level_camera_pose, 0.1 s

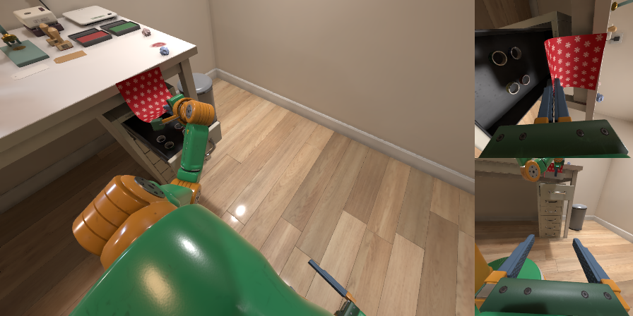R 176 547 -13, -66 14 74, 75 4 66, 80. L -231 362 447, -63 45 63, -32 -89 32, 2. Camera 1028, 0 82 57, 100 0 0
R544637247434514574575504566080 L442590362437545563468411532002

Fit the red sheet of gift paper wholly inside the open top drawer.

L445600361444559558459419542000
